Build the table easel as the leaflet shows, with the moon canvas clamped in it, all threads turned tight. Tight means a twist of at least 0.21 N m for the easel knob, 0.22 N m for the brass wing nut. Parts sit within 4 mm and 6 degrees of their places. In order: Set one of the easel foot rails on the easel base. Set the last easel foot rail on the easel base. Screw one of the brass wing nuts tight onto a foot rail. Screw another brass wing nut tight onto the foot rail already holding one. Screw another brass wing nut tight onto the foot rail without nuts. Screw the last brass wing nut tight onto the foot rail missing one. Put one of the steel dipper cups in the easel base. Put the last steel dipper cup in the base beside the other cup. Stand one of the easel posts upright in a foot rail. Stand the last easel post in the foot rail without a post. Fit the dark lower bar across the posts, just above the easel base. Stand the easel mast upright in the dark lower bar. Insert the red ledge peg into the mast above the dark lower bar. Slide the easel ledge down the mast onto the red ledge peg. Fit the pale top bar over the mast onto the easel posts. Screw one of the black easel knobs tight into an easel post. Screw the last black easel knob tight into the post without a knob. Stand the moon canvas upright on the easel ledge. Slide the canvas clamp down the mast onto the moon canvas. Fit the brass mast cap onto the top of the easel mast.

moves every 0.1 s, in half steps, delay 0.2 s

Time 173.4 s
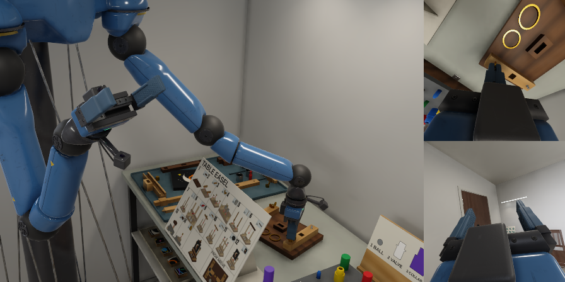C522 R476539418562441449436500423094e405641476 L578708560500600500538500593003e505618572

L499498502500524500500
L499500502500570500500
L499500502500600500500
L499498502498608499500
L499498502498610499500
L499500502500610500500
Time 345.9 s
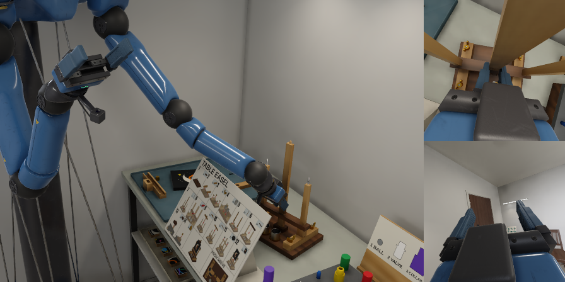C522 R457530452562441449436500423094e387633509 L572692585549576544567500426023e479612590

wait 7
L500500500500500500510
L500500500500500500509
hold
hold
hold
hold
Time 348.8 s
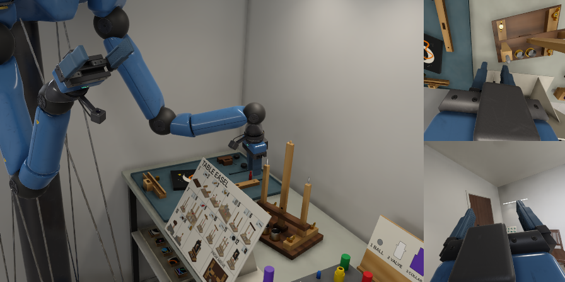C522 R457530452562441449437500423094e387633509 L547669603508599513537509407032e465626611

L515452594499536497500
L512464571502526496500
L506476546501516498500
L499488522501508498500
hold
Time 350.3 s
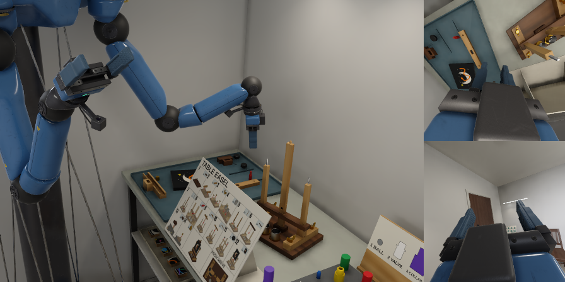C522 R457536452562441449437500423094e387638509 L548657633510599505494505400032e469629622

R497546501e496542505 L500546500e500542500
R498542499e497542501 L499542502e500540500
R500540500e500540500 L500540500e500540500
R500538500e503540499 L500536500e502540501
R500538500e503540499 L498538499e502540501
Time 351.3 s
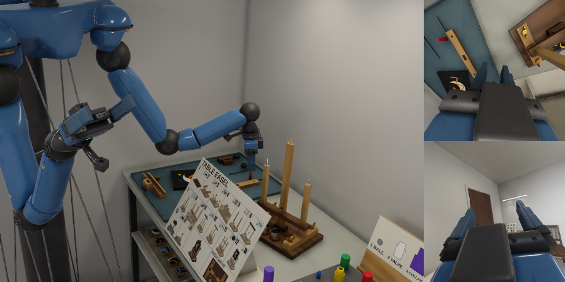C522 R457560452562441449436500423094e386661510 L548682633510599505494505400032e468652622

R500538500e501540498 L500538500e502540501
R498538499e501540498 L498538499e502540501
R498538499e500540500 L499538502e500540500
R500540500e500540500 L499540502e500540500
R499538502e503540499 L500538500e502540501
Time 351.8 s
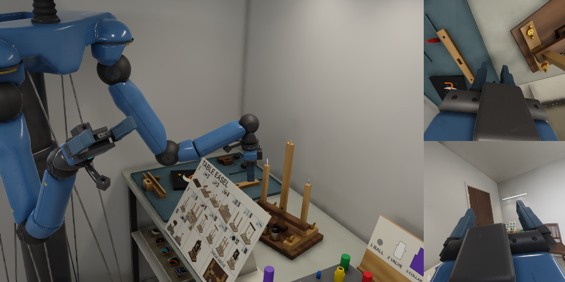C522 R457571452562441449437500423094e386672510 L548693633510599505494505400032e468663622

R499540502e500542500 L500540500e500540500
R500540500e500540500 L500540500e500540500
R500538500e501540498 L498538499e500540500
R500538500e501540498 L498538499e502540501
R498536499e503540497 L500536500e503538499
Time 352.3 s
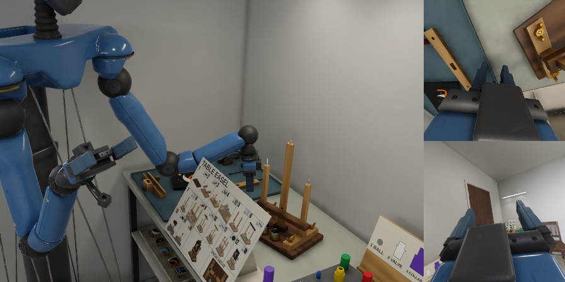C522 R457581452562441449436500423094e386683511 L548703633510599505494505400032e468675622

R500528500e510536491 L500528500e506538501
R500518500e510526493 L500518500e504526500
Re503510497
hold
hold
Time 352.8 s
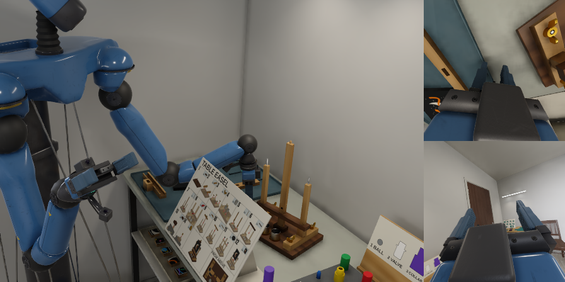C522 R458591452562441449437500423094e388693509 L548713633510599505494505400032e469685622

hold
hold
L501500513496508500497
L503496532492520499500
L507490558485538494500
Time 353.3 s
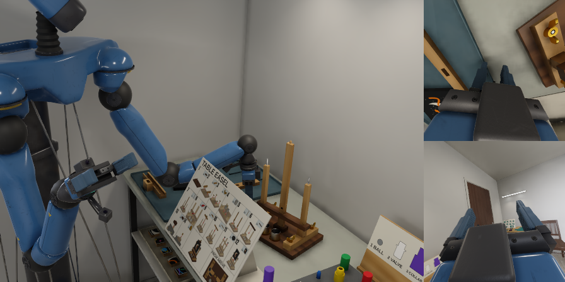C522 R457591452562441449436500423094e388693509 L548713633510599505494505400032e469685622

L508484582478552490500
L508480600472562485500
R499500502 L511478610471570481500
L511478614473570473500
L510476611473568468500
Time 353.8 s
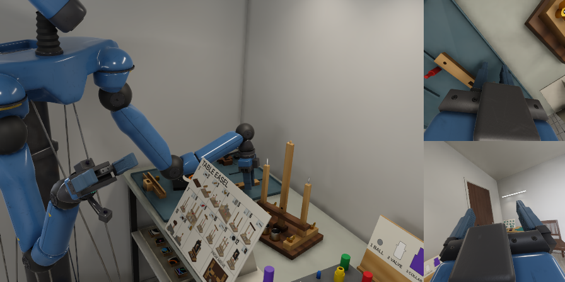C522 R457591452562441449437500423094e387693509 L550710651515597483456491411029e471681635

L509478603477560468500
L508480591480552467500
L505492568485538474500
L503502543493522482500
L501512518498510490500
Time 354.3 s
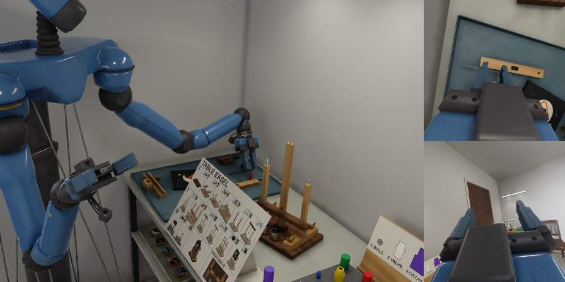C522 R457591452563441449437500423094e387693509 L553704680520584449411494455029e479664661

L500516504
L501512498
hold
hold
hold
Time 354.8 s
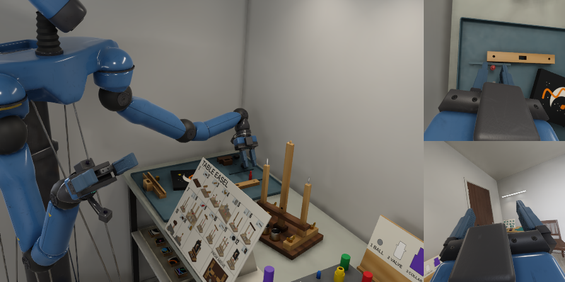C522 R457591452562441449437500423094e387693509 L553706686522580444406500465029e480657667

hold
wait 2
L499510502
L499524502
L500540500
L500550500500502500500
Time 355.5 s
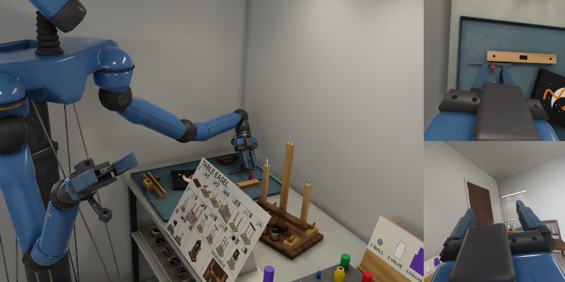C522 R457591452562441449436500423094e387693509 L553708686522580444407500464029e480658666

L500544500
L501530503500500500500
L501514503
hold
L498500499
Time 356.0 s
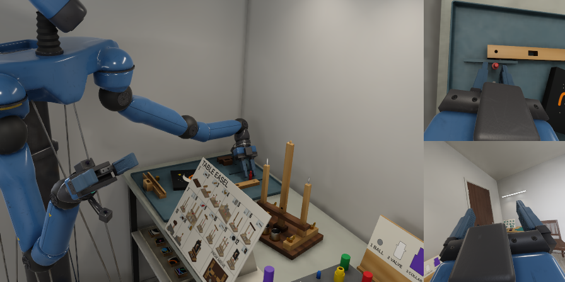C522 R457591452562441449436500423094e387693509 L553718686521580443406500465029e482654668

hold
hold
L500500500500500500471
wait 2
L500498500
hold
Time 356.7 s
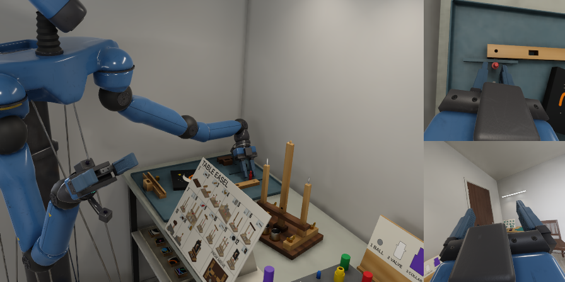C522 R457591452562441449436500423094e387693509 L553719686521580444406500465029e482654668

hold
hold
L499496502507500503500
L498490504520500509500
L498490505539500515500
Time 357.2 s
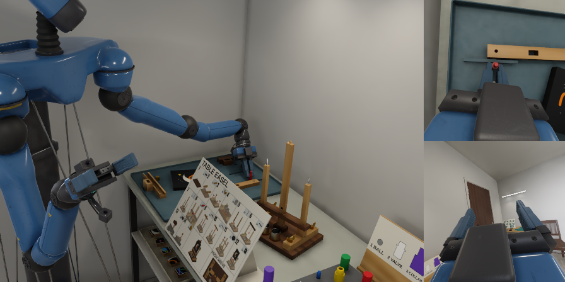C522 R457591452562441449436500423094e387693509 L553718686521580444406500465013e482654668

L496492509555500520500
L495494511564500524500
L494496513571500527500
L494498513573500528500
L494500513574500530500
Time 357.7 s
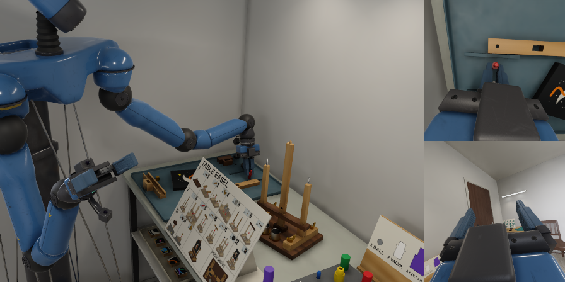C522 R457591452562441449436500423094e387693509 L553716688510596474406500465013e482664656

L495504515574500530500
L496506514573500528500
L496508514569502526500
L495510511564502524500
L497508507546502516500
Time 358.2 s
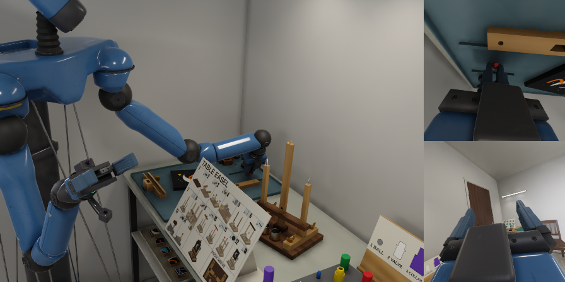C522 R457591452562441449436500423094e387693509 L551717692484590541407499464013e486668639

L498508504526502509500
L499504502513500506500
hold
L500500500
hold
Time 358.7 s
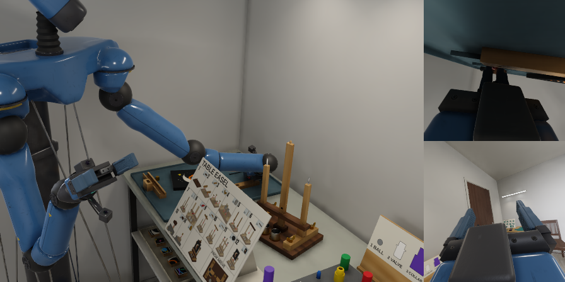C522 R457591452562441449436500423094e387693509 L550719694472561574406500465013e491665633

L500500500500500500510
hold
hold
hold
L500500500498500499500
L500502500489500495500
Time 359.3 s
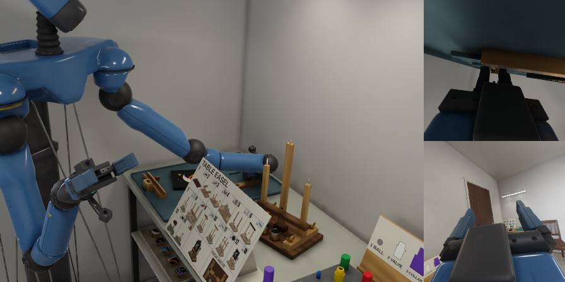C522 R457591452562441449436500423094e387693509 L550719694472560575406500465023e491665633

L497502501475500491500
L497504501454500484500
L499504502436500476500
L499504502425500471500
L500502500422500470500
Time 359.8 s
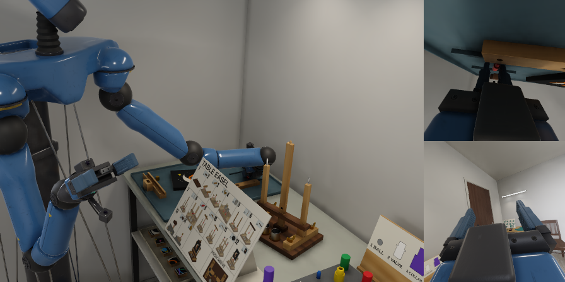C522 R457591452562441449436500423094e387693509 L550720694476575561406500465023e488668636

L500502500422500470500
L501500498421500472500
L501500498423500472500
L500498500429498473500
L497498501445498480500
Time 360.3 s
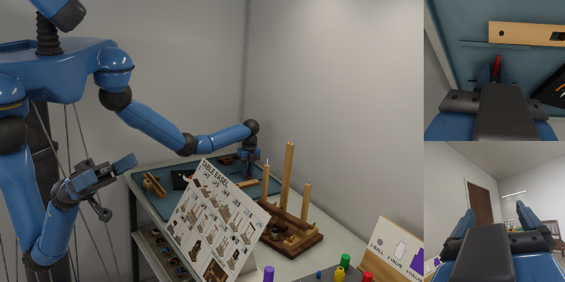C522 R457591452562441449437500423094e387693509 L550720694502600494406500465023e482665654

L500498500464500486500
L501500498484500493500
hold
L498500499
hold
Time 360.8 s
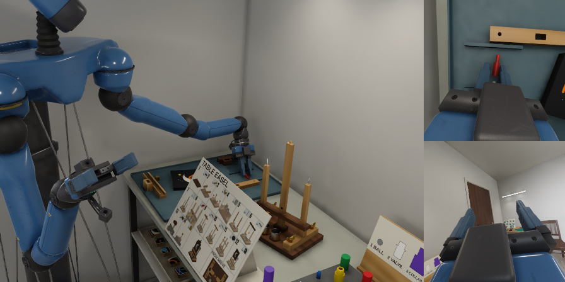C522 R457591452562441449437500423094e387693509 L551720694518586453406500465023e482653669

hold
hold
hold
L500500500500500500477
hold
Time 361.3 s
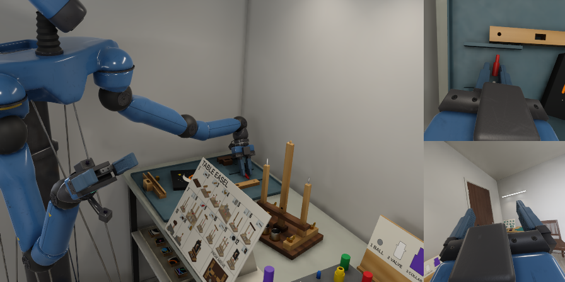C522 R457591452562441449437500423094e387693509 L550720694518587453406500465023e482653669

hold
hold
hold
hold
L500492500
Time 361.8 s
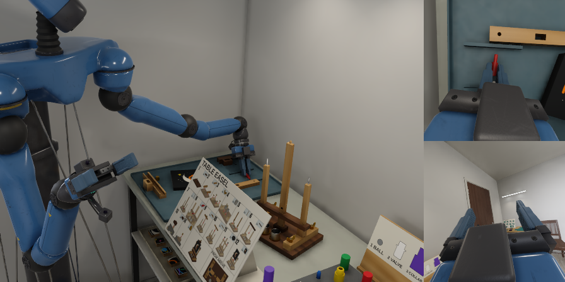C522 R457591452562441449436500423094e387693509 L550720694518587453406500465013e482653669

L500482500
L499466497
L498448495499498502500
L496448485503492503500
L489462465507482505500
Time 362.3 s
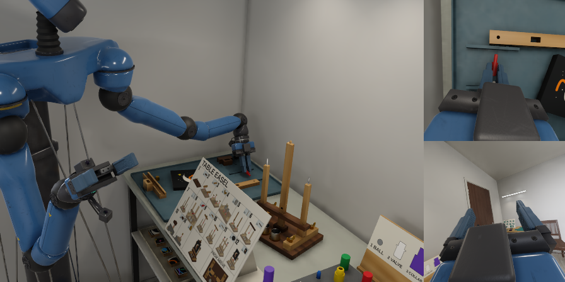C522 R457591452562441449436500423094e387693509 L550715694518587453406500465013e481655668

L483478444508474508500
L478488431508468508500
L476492421510462507500
L473494414510456507500
L468494399511448505500
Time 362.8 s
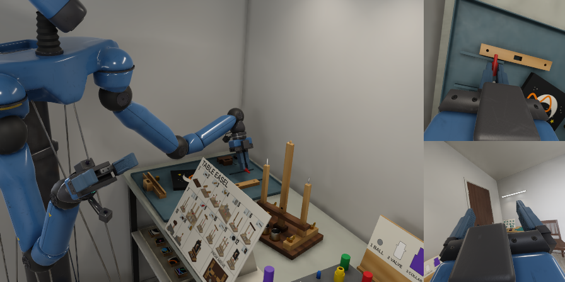C522 R457591452562441449436500423094e387693509 L547707683521590463415499447013e473671656

L464492384513440506500
L462490378511438505500
L463490381508438501500
L464492388507440499500
L468492403505448498500
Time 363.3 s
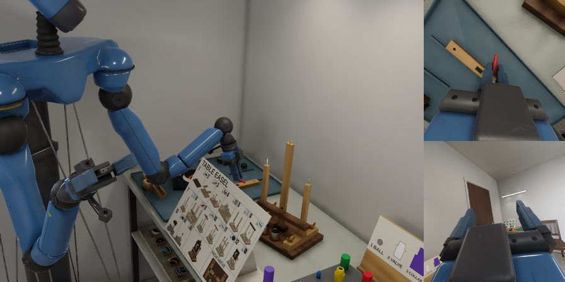C522 R457591452562441449436500423094e387693509 L537704651531595490457504410013e457689633

L477494433503464499500
L486498461500480500500
L495500482500492500500
hold
hold
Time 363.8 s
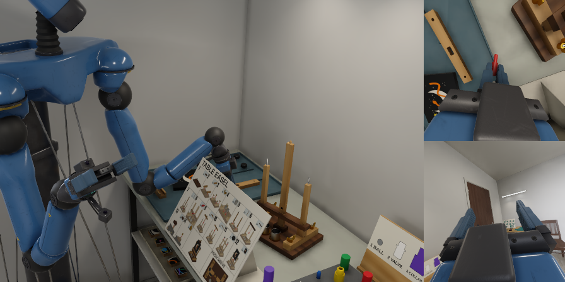C522 R457591452562441449436500423094e387693509 L531703632533594505491508401013e447694621

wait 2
R500494500 L500494500
R500484500e500484500 L500484500e500484500
R500474500e497472503 L500474500e498472499
R497466501e497464503 L499466502e496464500
R497458501e501460498 L499460502e500462500
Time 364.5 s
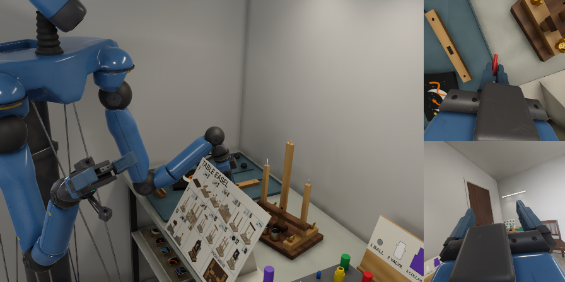C522 R457590452562441449436500423094e388692509 L530702631533594505492508401013e447693620

R500450500e507456494 L500450500e504458500
R500450500e507456494 L500450500e504458500
R500454500e504458495 L500454500e503458499
R500458500e503460499 L500458500e502460501
R500462500e499462502 L500462500e498460499
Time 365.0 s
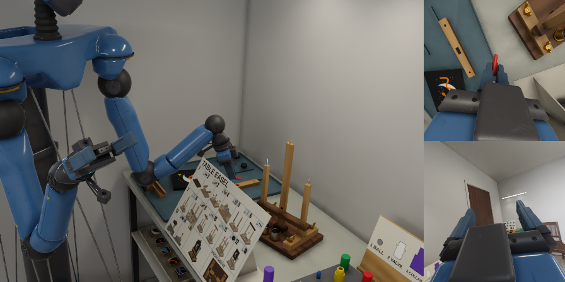C522 R457577452562441449436500423094e389681508 L531689631533594505492508401013e447681620

R500460500e499460502 L500460500e498460499
R500458500e500458500 L500458500e500458500
R499460502e497460501 L500460500e498460499
R499460502e499460502 L500460500e498460499
R498460499e497460501 L500460500e498460499
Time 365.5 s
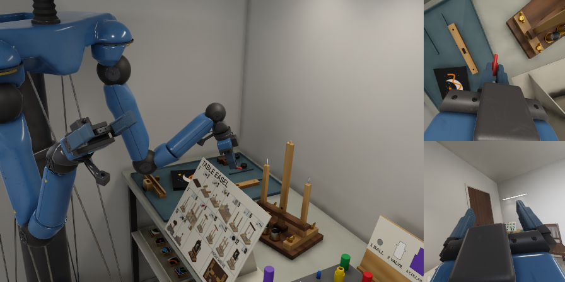C522 R457566452562441449436500423094e389669508 L531677631533594505492508401013e448670620

R498458499e500460500 L500458500e498460499
R500458500e501460498 L498458499e500460500
R500460500e500460500 L500460500e498460499
R500460500e499460502 L500460500e498460499
R500460500e499460502 L499460502e498460499
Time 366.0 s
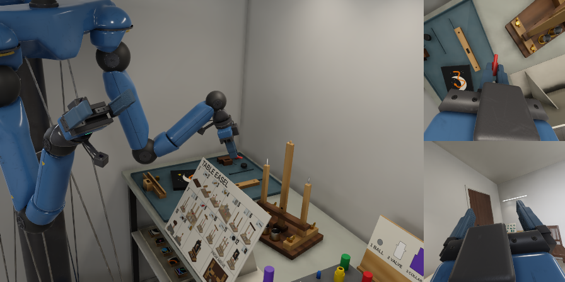C522 R457555452562441449436500423094e389658508 L531666631533594505492508401013e448659620

R500460500e499460502 L499460502e498460499
R500460500e500460500 L500460500e500460500
R499458502e500460500 L500458500e500460500
R499458502e500460500 L500458500e500460500
R498460499e500460500 L500460500e498460499
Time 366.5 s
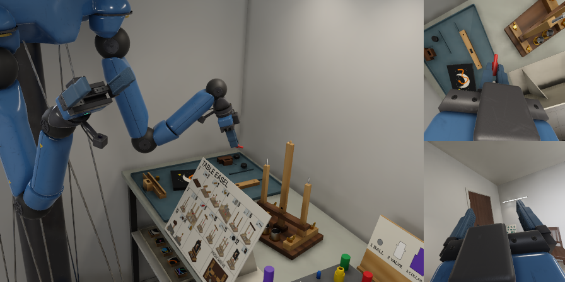C522 R457544452562441449436500423094e389647508 L531655632533594505492508401013e448648620

R498460499e500460500 L500460500e498460499
R500464500e496462505 L500464500e496460500
R500472500e490464509 L500472500e492462499
R500482500e490476507 L498482499e492476499
hold
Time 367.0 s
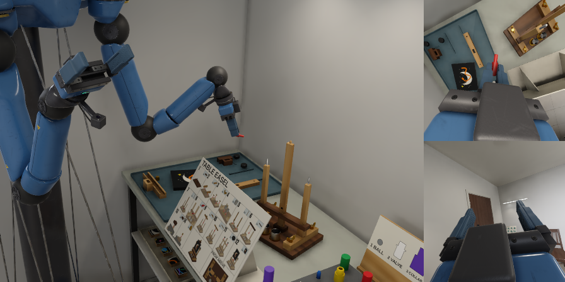C522 R457533452562441449436500423094e388635508 L531644631533594505492508401013e447636620

hold
R500498500
hold
hold
L506510492498496504500
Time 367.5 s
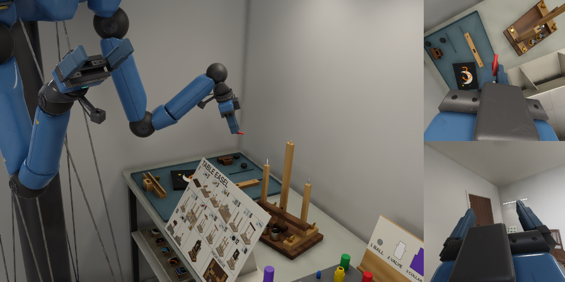C522 R457531452562441449436500423094e387633509 L530642631533594505492508401013e446633620

L514524478496490509500
L522542460493482516500
L530560443490474522500
L528570431493470525500
L522570425497468527500
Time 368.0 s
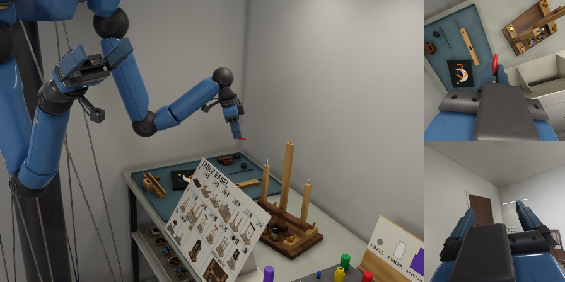C522 R457530452562441449436500423094e387632509 L533648626526597505499505400013e450632619

L515570426500462524500
L511568431504456521500
L511570441510446513500
L511572450514438504500
L512576457515432496500
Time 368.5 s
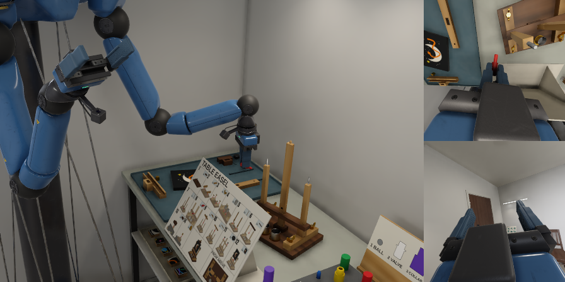C522 R457530452562441449436500423094e387632509 L539668607500600507532507406013e462627612

L514574463516434488500
L530568461519454476500
L548558456523476468500
L568540445521502461500
L581524435520524459500
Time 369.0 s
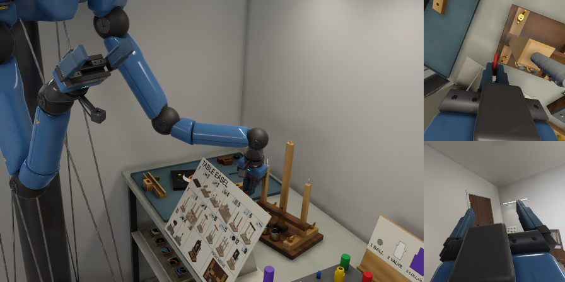C522 R457530452562441449436500423094e387632509 L543686596496598520576516437013e469623604

L574512441516532463500
L560502454510530472500
L539498476505518485500
L522498494502508495500
hold
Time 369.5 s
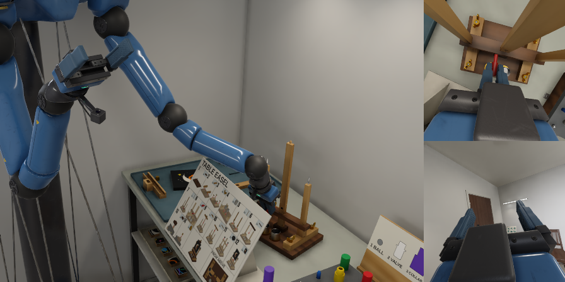C522 R457530452562441449436500423094e387632509 L561695581530589535572502431013e475616592

hold
hold
hold
hold
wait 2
L503500503
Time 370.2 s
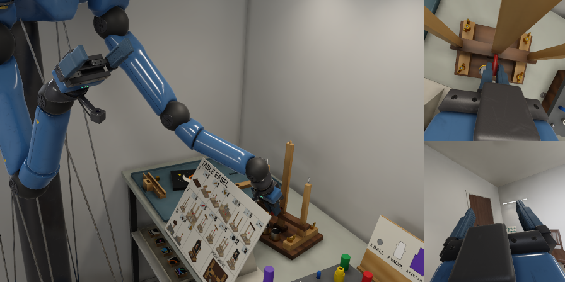C522 R457530452562441449436500423094e387632509 L565695579537587534568500427013e477614591

L507500505501500498500
L508500508
L510500511
L511498509
L508500508
hold
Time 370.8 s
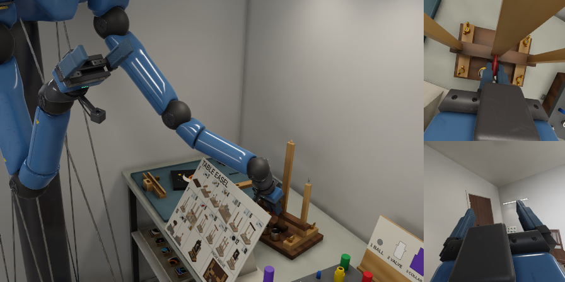C522 R457530452562441449436500423094e387632509 L567695580537586535568500427013e479613592

hold
hold
L505498504
L509498509
L510500511497500501500
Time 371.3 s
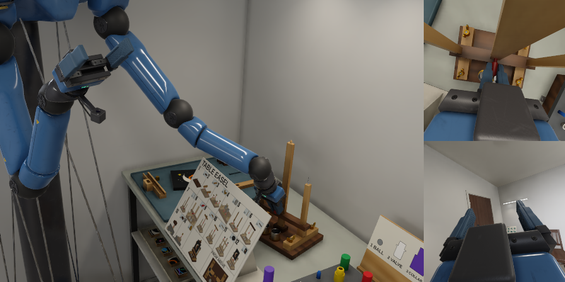C522 R457530452562441449436500423094e387632509 L568695582537586535568500427013e480612592

L509500510
L504500506
hold
hold
hold
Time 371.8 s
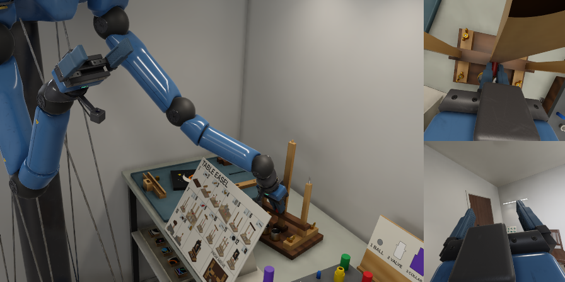C522 R457530452562441449436500423094e387632509 L570695583537587533568500427013e482610592

L503500503503500499540
L503500503503500499540
L503500503500500500540
L503500503500500500540
L502500501500500500535
hold
